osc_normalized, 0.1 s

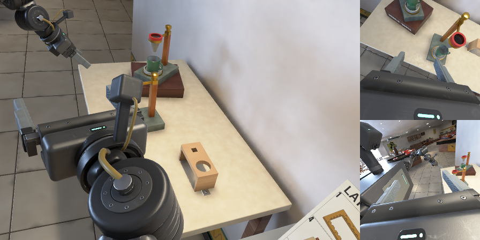R 338 -154 1314, -20 98 -7, 98 19 -5, 110. L 420 492 1040, 65 14 -74, 21 -98 0, 76. Base. Camera 323 -519 1567, 36 71 -61, 92 -36 13

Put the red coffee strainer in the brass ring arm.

[0.000, 0.000, 0.000, 0.000, 0.000, 0.000, -1.00, -0.005, 0.018, 0.006, 0.000, -0.001, 0.011, -0.39, 0.000, 0.000, 0.000]
